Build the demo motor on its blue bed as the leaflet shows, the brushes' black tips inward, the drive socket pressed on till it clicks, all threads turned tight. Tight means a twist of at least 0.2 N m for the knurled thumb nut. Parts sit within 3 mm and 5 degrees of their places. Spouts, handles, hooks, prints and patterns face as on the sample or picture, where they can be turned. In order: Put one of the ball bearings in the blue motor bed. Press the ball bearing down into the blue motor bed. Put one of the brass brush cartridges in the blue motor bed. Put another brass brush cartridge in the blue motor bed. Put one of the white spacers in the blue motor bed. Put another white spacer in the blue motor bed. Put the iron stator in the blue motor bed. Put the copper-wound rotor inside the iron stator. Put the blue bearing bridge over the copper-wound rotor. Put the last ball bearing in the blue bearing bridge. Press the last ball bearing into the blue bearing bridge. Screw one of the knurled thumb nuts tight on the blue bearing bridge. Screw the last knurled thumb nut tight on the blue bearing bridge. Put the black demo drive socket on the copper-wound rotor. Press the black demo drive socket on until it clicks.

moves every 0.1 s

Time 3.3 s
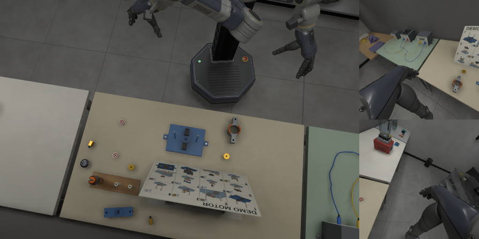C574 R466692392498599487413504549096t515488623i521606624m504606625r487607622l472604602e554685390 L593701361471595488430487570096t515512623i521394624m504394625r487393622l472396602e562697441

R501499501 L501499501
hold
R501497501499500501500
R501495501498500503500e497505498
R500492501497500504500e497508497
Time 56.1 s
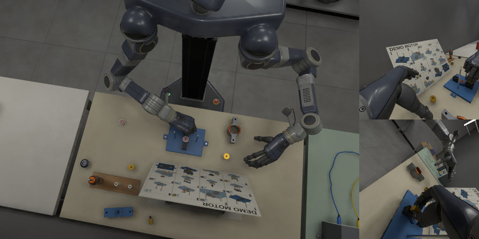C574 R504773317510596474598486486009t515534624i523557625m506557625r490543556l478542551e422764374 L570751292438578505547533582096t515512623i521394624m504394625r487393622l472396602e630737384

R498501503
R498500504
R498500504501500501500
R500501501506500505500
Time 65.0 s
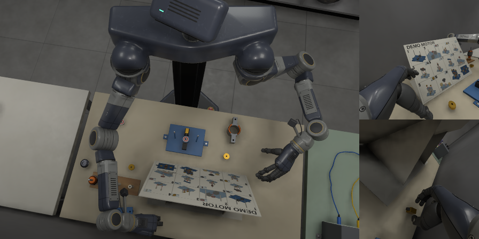C574 R466777220500598482600500497032t515523624i524570626m506570626r490540566l478539560e422738300 L578751278438578494533533588096t515512623i521394624m504394625r487393622l472396602e622737379

R500507500
R500510500
R500510500
R500508501
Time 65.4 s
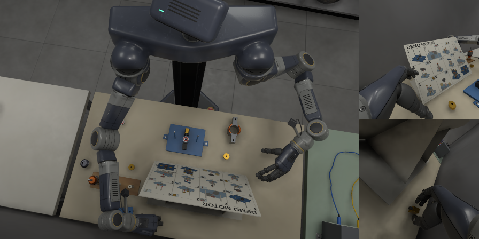C574 R466781220500598482600500497030t515524624i524570626m506569626r490540566l478539560e423739300 L578751278438578494533533588096t515512623i521394624m504394625r487393622l472396602e622737379

R500506501
hold
hold
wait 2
Rt500504500i500494500m500495500
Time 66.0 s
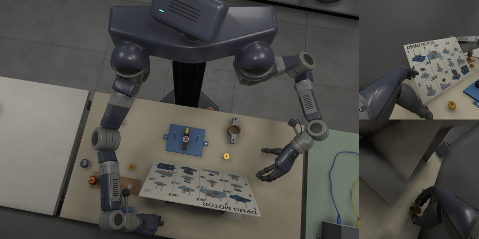C574 R466783220500598482600500497030t515524624i524570626m506569626r490540566l478539560e424740300 L578751278438578494533533588096t515512623i521394624m504394625r487393622l472396602e622737379

Rt500505500m500494500
Rt500505500i500493500m500494500
Rt500504500i500493500m500494500
Rt500504500i500493500m500494500
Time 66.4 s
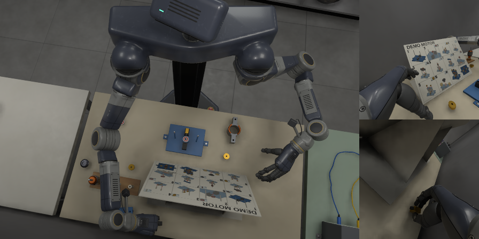C574 R466783220500598482600500497015t515530624i524560626m506561626r490540566l478539560e424740300 L578751278438578494533533588096t515512623i521394624m504394625r487393622l472396602e622737379

Rt500504500i500493499m500494499
Rt500505500i500493499m500494499
Rt500504499i500497499m500497499
Rt501513496i499494498m500495497r500500498l501501498
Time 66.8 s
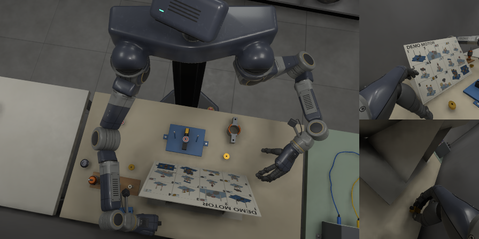C574 R466783220500598482600500497011t515531625i524556626m506557626r490540566l478539560e424740300 L578751278438578494533533588096t515512623i521394624m504394625r487393622l472396602e622737379

Rt502522492i498491496m499491495r500500497
Rt502524491i497489496m499490495l501500497
Rt502524491i497488495m499488495r500500497l500500497
Rr500500497
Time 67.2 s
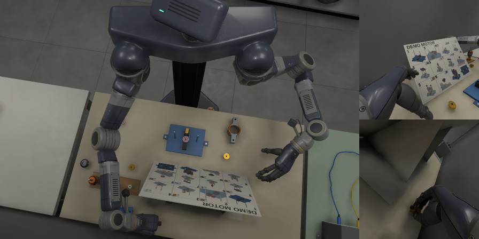C574 R466783220500598482600500497009t515533624i524556626m506557625r490540562l479539556e424740300 L578751278438578494533533588096t515512623i521394624m504394625r487393622l472396602e622737379

Ri497487495r500500497l500500498
Rt503523491r500500497l501501498
hold
Rr500501497l500501498
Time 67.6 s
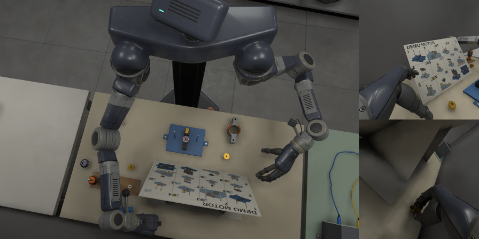C574 R466783220500598482600500497009t515533624i523556626m506557626r491540559l479540554e424740300 L578751278438578494533533588096t515512623i521394624m504394625r487393622l472396602e622737379

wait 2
Rr499501499l500501498
R500499502
hold
Rr500501499
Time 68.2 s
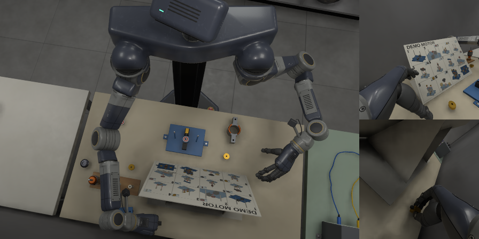C574 R466783220500598482600500497009t515533624i523556626m506557626r490542556l478542551e423740301 L578751278438578494533533588096t515512623i521394624m504394625r487393622l472396602e622737379

hold
hold
R500492501e497494497
R499484501
R496476501
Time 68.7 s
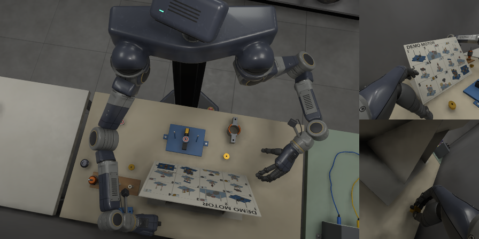C574 R466779220500598482600500497009t515533624i523556626m506557626r490542556l478542551e422738300 L578751278438578494533533588096t515512623i521394624m504394625r487393622l472396602e622737379

R491472503
R479474505
R468481508
R462486510
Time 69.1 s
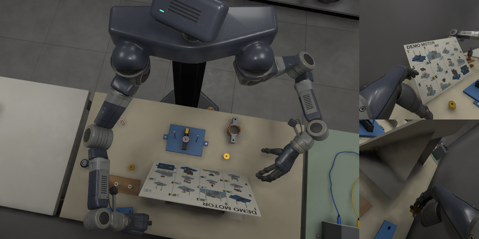C574 R456769222500598482600500497009t515533624i523556626m506557626r490542556l478542551e417735301 L578751278438578494533533588096t515512623i521394624m504394625r487393622l472396602e622737379

R461488512
R463487517t501522492r500501500e480497514
R467485525500501500500e477501519
R476483535500502500500e478509527
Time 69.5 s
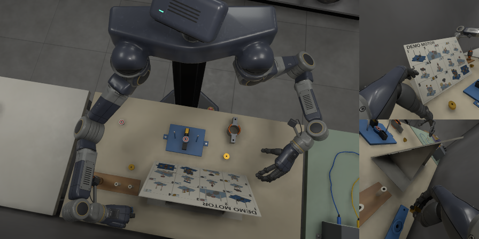C574 R441763231500598481600500496009t515533624i523556626m506557626r490543556l478542551e408735308 L578751278438578494533533588096t515512623i521394624m504394625r487393622l472396602e622737379

R485481544500503500500e481514532
R493482549500504500500e485517534
R499485550500504500500e489519534
R504488549499503500500e494519532
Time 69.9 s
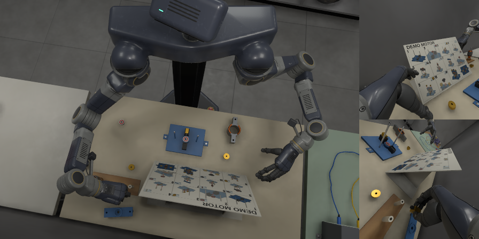C574 R438756249498598480600500491009t515533624i523556626m506557626r490543556l478542551e401743323 L578751279438578494533533588096t515512623i521394624m504394625r487393622l472396602e622737379

R507491546500503500500e498518529
R507495536500503500500e500514521
R506497523
R503498511
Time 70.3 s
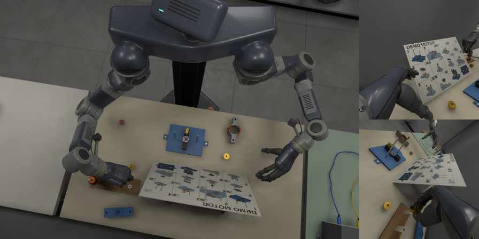C574 R441754265497598479599500487009t515533624i523556626m506557626r490543556l478542551e401749333 L578751279438578494533533588096t515512623i521394624m504394625r487393622l472396602e623737379

hold
hold
hold
B499500499
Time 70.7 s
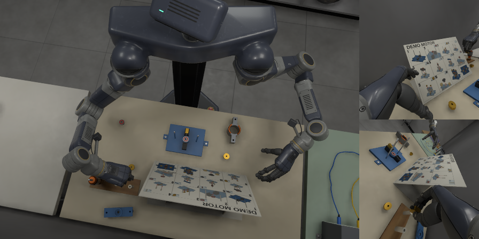C574 R441754265498598479599500487009t515533624i523556626m506557626r490543556l478542551e401749334 L578751278438578494533533588096t515512623i521394624m504394625r487393622l472396602e623737379

B491503491
B477507477
B462512463
B454515455
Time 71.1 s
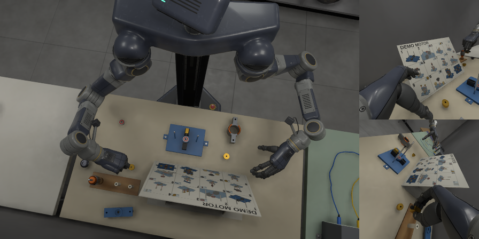C574 R435754282496598480598500479009t515533624i523556626m506557626r490543556l478542551e401749350 L573751284438578500540533585096t515512623i521394624m504394625r487393622l472396602e625737381

B454515455
B463512463
B477507477
hold
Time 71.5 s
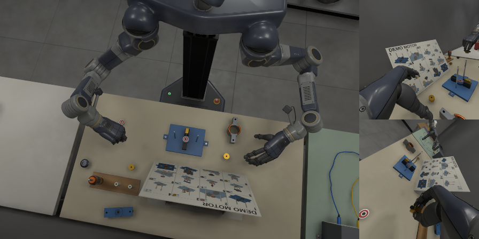C574 R432753305494598479595500470009t515533624i523556626m506557626r490543556l478542551e404749378 L570750294437578505548534581096t515512623i521394624m504394625r487393622l472396602e630737383

hold
hold
hold
hold
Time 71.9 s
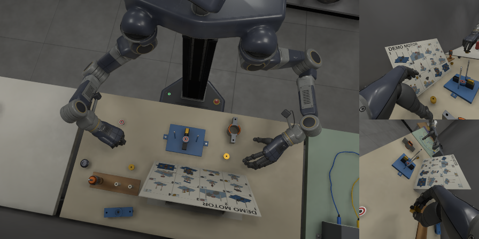C574 R431754302494598480595500470009t515533624i523556626m506557626r490543556l478542551e404749377 L569751291438578506548533581096t515512623i521394624m504394625r487393622l472396602e630737383

hold
hold
hold
hold
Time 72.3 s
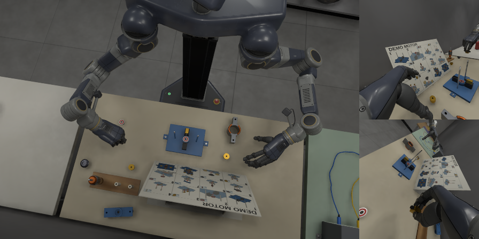C574 R432754303494598480595500470009t515533624i523556626m506557626r490543556l478542551e404749377 L569751292438578505548533581096t515512623i521394624m504394625r487393622l472396602e630737383

R500500501
R503498502
R509496502
R519494500500499500500
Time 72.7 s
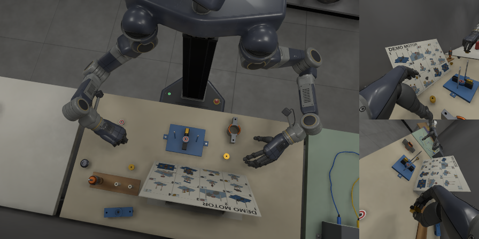C574 R434753303494598480595500470009t515533624i523556626m506557626r490543556l478542551e404749377 L569751292438578505548533581096t515512623i521394624m504394625r487393622l472396602e630737383

R532492499
R543489499501498500500
R548487499
R549486499500498499500e503491475
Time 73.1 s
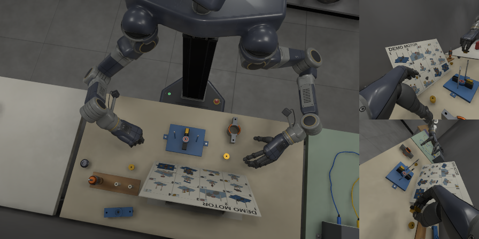C574 R453748302494598481596500473009t515533624i523556626m506557626r490543556l478542551e406748369 L569751292438578505548533581096t515512623i521394624m504394625r487393622l472396602e630737383

R549486500500498499500
R549487500501498500500
R549487499501498500500
R549489499500498499500
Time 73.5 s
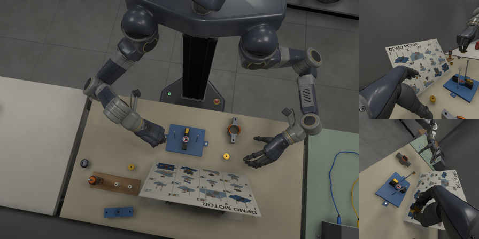C574 R475742301495598482597501476009t515533624i523556626m506557626r490543556l478542551e409742355 L569751292438578505548533581096t515512623i521394624m504394625r487393622l472396602e630737383

R549494499500498499500
R548502500501498499500e518492474
R545513500501497499500
R538525500501497499500
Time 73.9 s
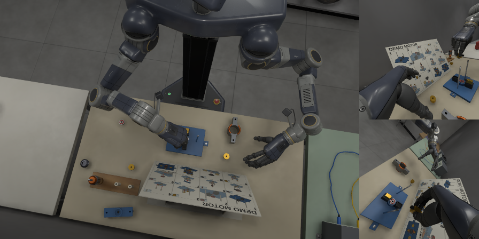C574 R493744300496599483598500479009t515533624i523556626m506557626r490543556l478542551e417740343 L569751292438578505548533581096t515512623i521394624m504394625r487393622l472396602e630737383

R528537500501497499500
R517544500
R507546501500498500500
R501540501e501520520
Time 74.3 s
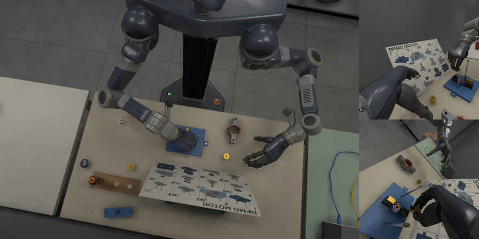C574 R502765300497599485598501483009t515533624i523556626m506557626r490543556l478542551e423749347 L569751292438578505548533581096t515512623i521394624m504394625r487393622l472396602e630737383

R499528501e500513515
R499516501e500508510
R499507501
hold
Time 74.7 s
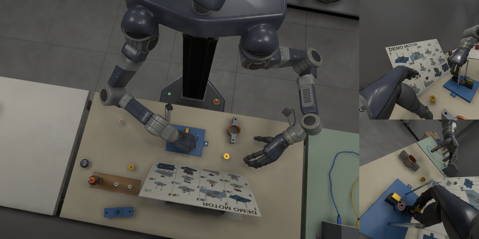C574 R502771300497599485598500483009t515533624i523556626m506557626r490543556l478542551e423753352 L569751292438578505548533581096t515512623i521394624m504394625r487393622l472396602e630737383

hold
R498499502499502494500
R497500503499504489500
R496501502502504488500
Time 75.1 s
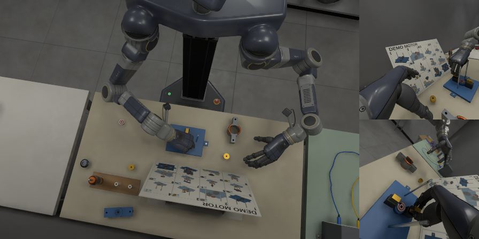C574 R502771300507599484597490479009t515533624i523556626m506557626r490543556l478542551e423757357 L569751292438578505548533581096t515512623i521394624m504394625r487393622l472396602e630737383

R497502501504502490500
R498503500
R499503500501500498500
R498501500
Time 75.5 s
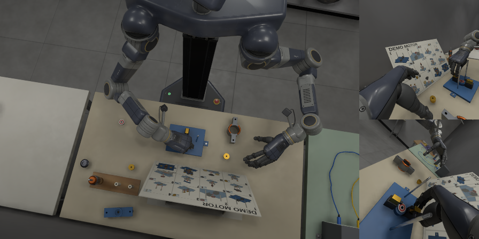C574 R502773300514598488596484478009t515533624i523556626m506557626r490543556l478542551e424760362 L569751292438578505548533581096t515512623i521394624m504394625r487393622l472396602e630737383

R497500499
R497500499
R498500499499500502500
R500501501496500507500
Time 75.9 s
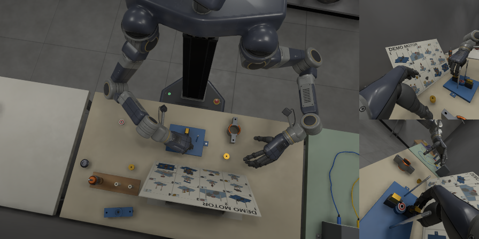C574 R501773300512598487596486478009t515533624i523556626m506557626r490543556l478542551e424760361 L569751292438578505548533581096t515512623i521394624m504394625r487393622l472396602e630737383

R503502503493500512500
R503503503494500509500
R501504502
R500505502
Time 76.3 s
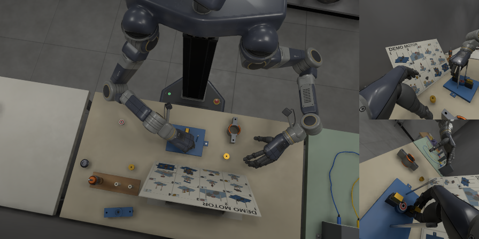C574 R502774300502598481597494479009t515533624i523556626m506557626r490543556l478542551e424758359 L569751292438578505548533581096t515512623i521394624m504394625r487393622l472396602e630737383

R499506501
hold
R499503501
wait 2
R499502501t501512497i499494498m500494498
Rt501500500i500499500m500499500
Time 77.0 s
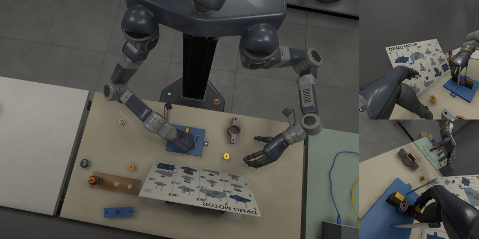C574 R502775300502598480597494479009t515533624i523556626m506557626r490543556l478542551e424759360 L569751292438578505548533581096t515512623i521394624m504394625r487393622l472396602e630737383

R499501501t500499500i500501500m500501500
R499500501t500498500i500503500m500503500
Rt500497499i500504499m500504499
Rt500493499i500510499m500509499r500499502l500499501
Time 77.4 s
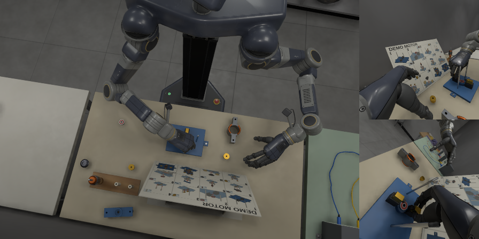C574 R502775300502598481597494479016t515530624i523560625m506561626r490543556l478542551e424759360 L569751292438578505548533581096t515512623i521394624m504394625r487393622l472396602e630737383

Rt500493500i500510500m500509500r500500504l501497503
Rt500497500i500507500m500506500r500499504l500498505
R500498501i500502500r500497504
R499493501r500497504l500500502
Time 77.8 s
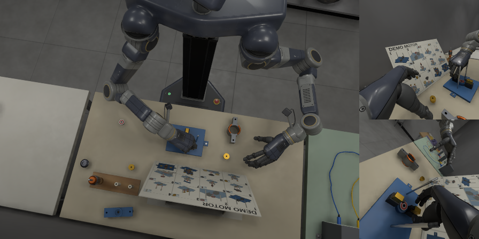C574 R502775300502598481597494479029t515525624i523569625m506569625r490541561l478539555e424759359 L569751292438578505548533581096t515512623i521394624m504394625r487393622l472396602e630737383

R499487501501501500500r500498504l501500502
R498480501502505499500r500500502e495490488
R496475501503509499500r500500502l500500502
R492478500503512498500l500500502
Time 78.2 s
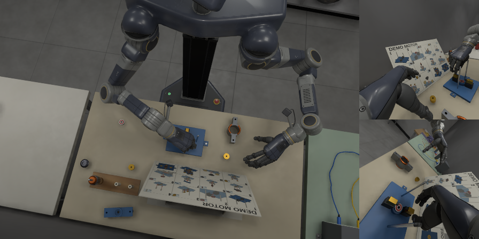C574 R501765300501599484595494469029t515525624i523568625m506569625r490539565l479539558e422755355 L569751292438578505548533581096t515512623i521394624m504394625r487393622l472396602e630737383

R490484499503514497500r500501502
R488490499504514497500
R487493500503512497500l500500501
R490496500502509497500
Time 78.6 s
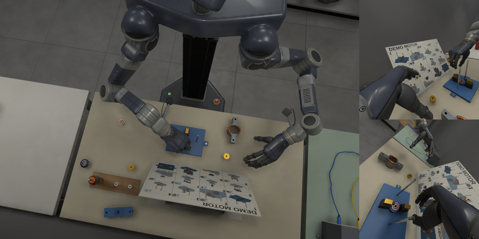C574 R496761300503599488587491451029t515525624i523568625m506569625r490540566l478539559e421756357 L569751292438578505548533581096t515512623i521394624m504394625r487393622l472396602e630737383

R494497500501506498500
R497498500
hold
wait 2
Rt500499501i500502501m500499499
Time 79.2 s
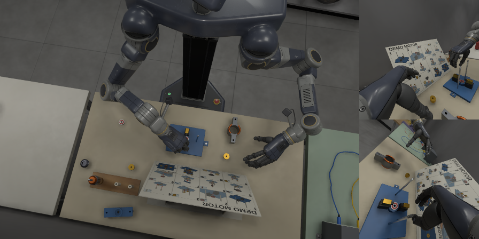C574 R495761300504599489585491448029t515525624i523569625m506569625r490540566l478539560e421756358 L569751292438578505548533581096t515512623i521394624m504394625r487393622l472396602e630737383

Rt500491502i499511502m499491494
Rt500478502i496524502m499479477
Rt500469499i494530498m500478462
Rt500472497i494524496m501488462
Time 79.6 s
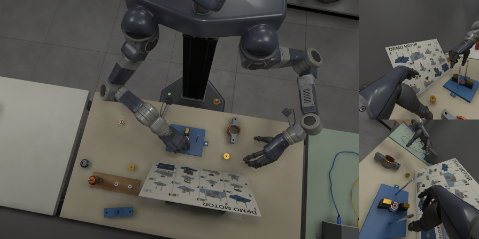C574 R495761300504599489585491448057t515499625i519597626m505545593r490540566l478539560e421756358 L569751292438578505548533581096t515512623i521394624m504394625r487393622l472396602e630737383

Ri495513496m501496474
Rm500499489
Rm500499495
hold
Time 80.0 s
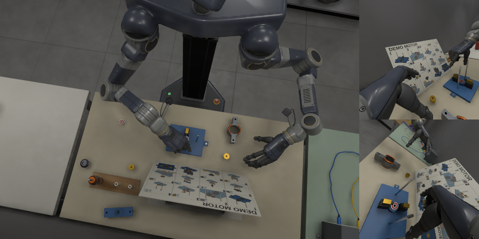C574 R495761300504599489585491448070t515488623i515602625m506544575r490540566l478539560e421756358 L569751292438578505548533581096t515512623i521394624m504394625r487393622l472396602e630737383

R497499501500502500500t500508501i500492500
R493498501501504499500t500511501i500488500
R488498500502508497500t500515501i500489500
R481497499502513495500t500513500i500489500
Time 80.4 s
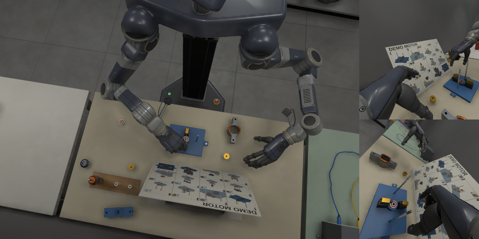C574 R492760299506599490579489440050t515501624i515590625m506543574r490540566l478539560e421757359 L569751292438578505548533581096t515512623i521394624m504394625r487393622l472396602e630737383

R477496498502516494500t500513500i500487500
R475495497502517494500t500513500i500488500
R475496496502517494500t500512500i500488500
R475496495502518494500t500510500i500489500
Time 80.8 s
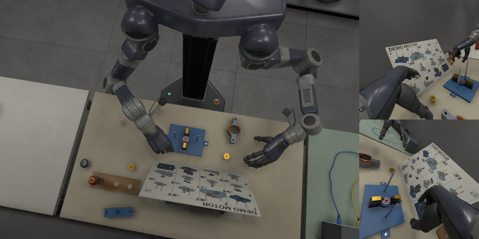C574 R483759298512599491563485424030t515515624i515576625m506543574r490540566l478539560e421761367 L569751292438578505548533581096t515512623i521394624m504394625r487393622l472396602e630737383

R476496495502518494500t500509500i500495500
R476497495501518495500t500498500e501505512
R477497494501518495500t501504499i501492499m500500499r500500499l501500499e501504511
R477497493501518494500t500502500i500497500m500501500l501500500
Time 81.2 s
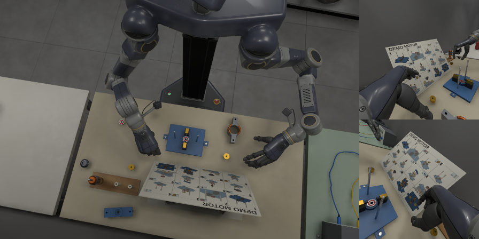C574 R471757294519598489535482408019t515522624i516567625m506543573r490540566l479539559e422764373 L569751292438578505548533581096t515512623i521394624m504394625r487393622l472396602e630737383

R477497492501518494500t500506499i500495499
R478498491501518495500t501514497i501488497m500500498r500500497l500500498
R478498491501518495500t500501500i500499500m500500501r499500500l500500501
R478499490501518494500t501506499i501495499m500500499r500500499l500500499
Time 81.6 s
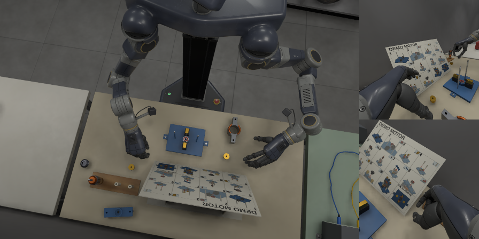C574 R462756290524596484507482402008t515529623i516561624m506544573r490540565l479539559e425766375 L569751292438578505548533581096t515512623i521394624m504394625r487393622l472396602e630737383

R479499489501517494500t500494502i499509502m500500502r500500502l500500501
R480499489501517494500t500496501m500500501
R480499488501518495500l500500501
R480499487500518495500
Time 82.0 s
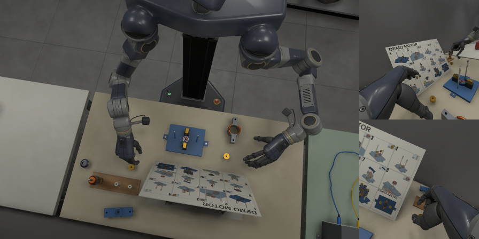C574 R453756284527594479479485403015t515526624i515568626m506544574r490540566l479539559e426766375 L569751292438578505548533581096t515512623i521394624m504394625r487393622l472396602e630737383

R481499486500517494500
R481500485501517494500e497497493
R481501484500517494500e496496492
R482501484500517493500
